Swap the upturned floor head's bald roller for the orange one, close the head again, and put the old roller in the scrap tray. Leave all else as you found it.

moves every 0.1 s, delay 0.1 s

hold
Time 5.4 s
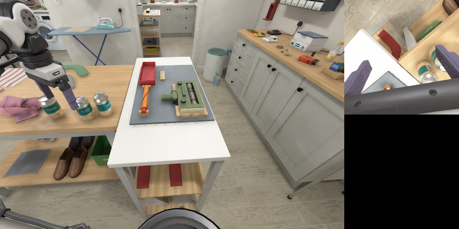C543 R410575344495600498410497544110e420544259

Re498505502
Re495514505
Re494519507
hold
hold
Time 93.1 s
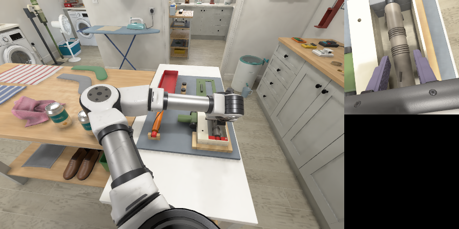C543 R551618368508580560599500487040e456560322

R500502500
hold
hold
R500500500500500500460
hold
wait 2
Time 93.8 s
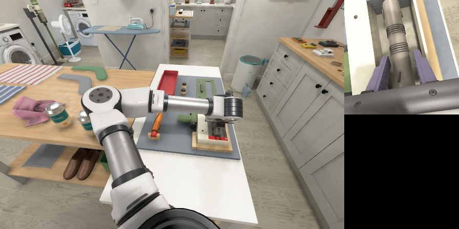C543 R551620368508580559599500487035e456561322

hold
hold
R500495500
R500487500
R499475501
R498464503
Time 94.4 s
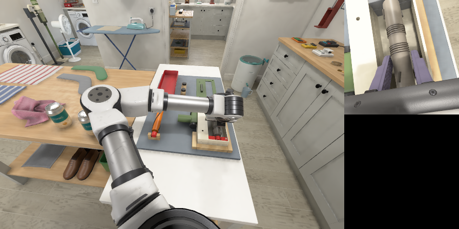C543 R551617368508580559599500487033e456560322

R492465512
R482476528
R474488540
R470496545
R470499546
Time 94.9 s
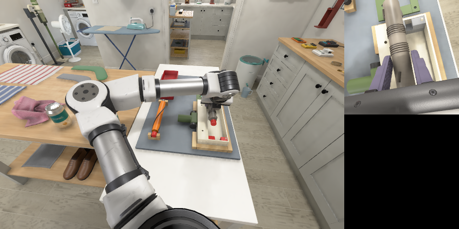C543 R544603379508580559599500487033e452555318

R470499546
R470500546
R469500546
R469500546
R470499546
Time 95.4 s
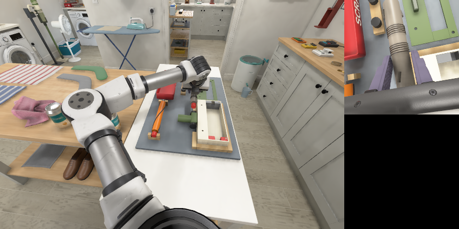C543 R527603404508580559599500487033e448560317

R470499547
R470499547
R470499546
R470499546501500500500
R471499546
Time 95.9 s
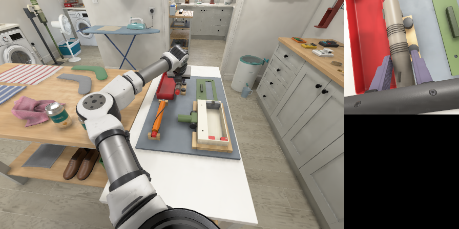C543 R510603430508581559599500487033e454565321

R472499546
R477503537501500500500
R486511523
R494511511
R499505504
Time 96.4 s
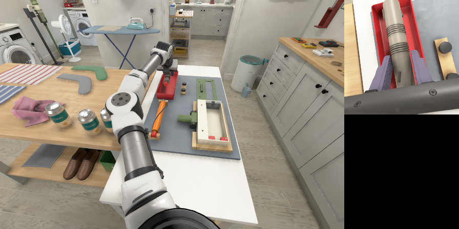C543 R497606450508580559599500487033e467570329

hold
hold
hold
hold
R500508500
R499517500
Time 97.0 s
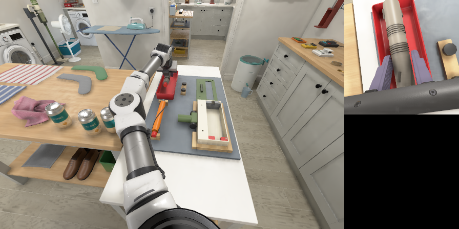C543 R497607452508580559599500487033e468571330

R499522501
R500520501500500499500
R500519500
R500517500
R500514500
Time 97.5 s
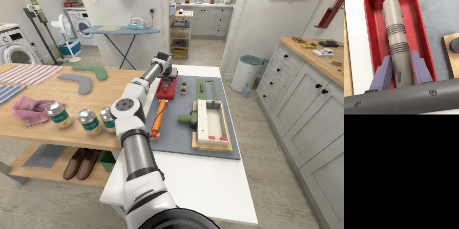C543 R497617452509580559599499487033e467576330

R500510499
R500507499
R500506500
hold
R500502500500500500511
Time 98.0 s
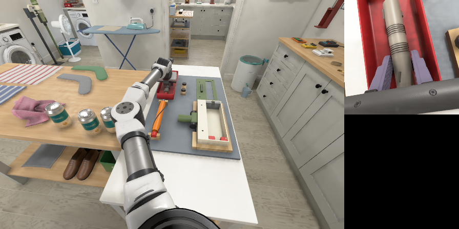C543 R497623452509580559599499487033e467579330

hold
hold
hold
hold
hold
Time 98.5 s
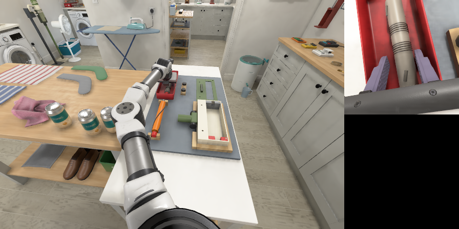C543 R497624452509580559599499487044e467579330

hold
hold
R500489500
R500477500500500500506
R499466497
R499463490
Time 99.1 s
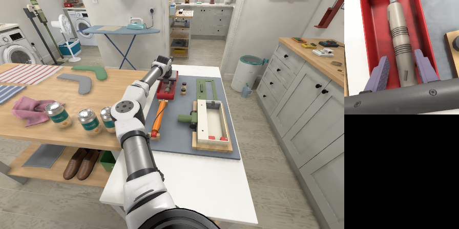C543 R497619452509580559599499487044e467576330

R497470474
R495482457499500501500
R492492448498500501500
R493498445
R494501444498500500500
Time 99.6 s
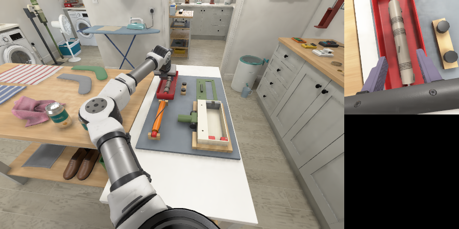C543 R494605435508580559599500487050e450568319

R493501444
R493500444498501500500
R493500443
R494500444497500500500
R494500447
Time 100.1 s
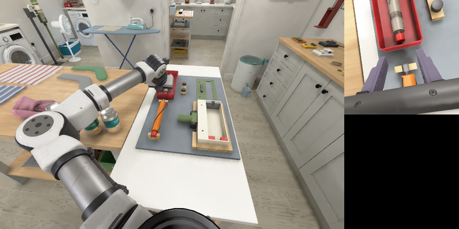C543 R490605405508581558599500487050e430564299

R495500457
R497500470
R499500485
hold
R500501500499500500500
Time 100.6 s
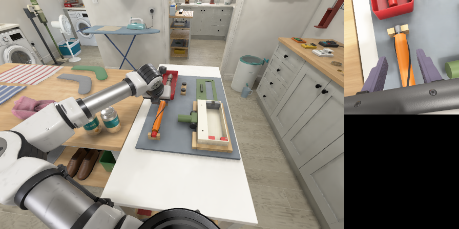C543 R488605385508582556599500487050e422563285

hold
R500501500
R500508503
R500516505
R500522506
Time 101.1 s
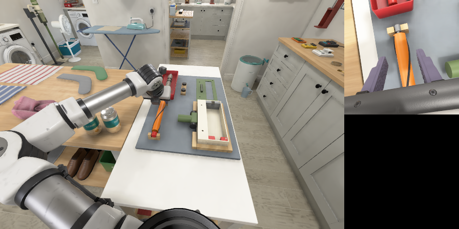C543 R488606385507583555599500487050e422563286

R500524504
R499524502
R500521500499500500500
R500516500
R500511500
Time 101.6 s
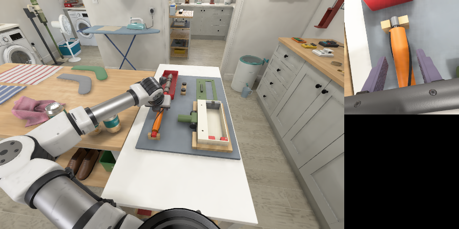C543 R488618387508583555599500487050e422570287

hold
hold
hold
R499500500500500500460
R499500500500500500460
R500500500500500500460
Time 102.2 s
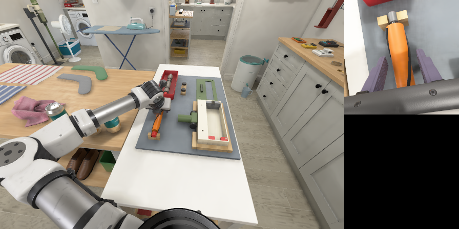C543 R488621387508583555599500487050e422571288

hold
R500500500500500500464
hold
R500496500
R500488500
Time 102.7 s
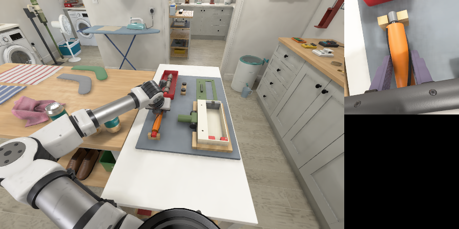C543 R488621387508583555599500487033e422571288

R500476500
R501464500
R509461499
R523466497
R537477496
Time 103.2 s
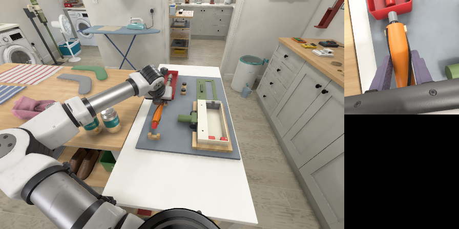C543 R491605387508583555599500487033e423564288

R547490494
R553498493
R555500493
R554500493
R554500493
